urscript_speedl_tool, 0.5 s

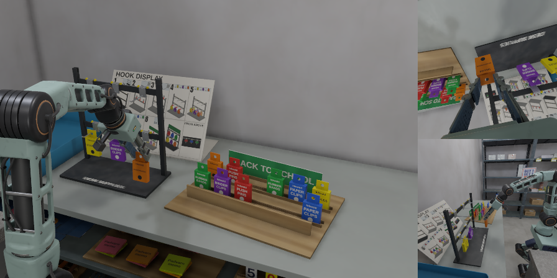R -216 629 1228, 23 82 52, -92 0 40, 34. Base. Camera 780, 0 43 90, 100 1 0

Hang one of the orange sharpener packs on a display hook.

speedl(in_tool([-0.014, 0.087, 0.012, 0.01, -0.17, 0.00]), a=5)
rq_move(206)
set_base([0.000, 0.000, 0.000])
